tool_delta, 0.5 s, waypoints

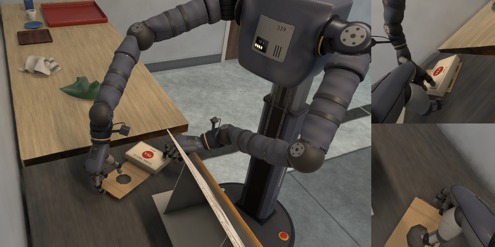R -178 817 780, 36 93 10, -48 28 -83, 46, tips 15 5 123, 15 89 124, 6 44 74, -10 40 66, -22 39 60. L 9 829 920, -48 88 -3, 88 48 6, 18, tips 15 -24 124, 15 -70 126, 6 -43 74, -10 -41 66, -21 -39 59. Camera 1639, 4 59 81, 100 -7 0

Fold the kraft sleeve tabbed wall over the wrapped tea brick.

R497501509499500500501t500500500i500500500m500500499r500500500l500501500 L497506508497499500485t500499500i502511498m500500500r500500500l500500501
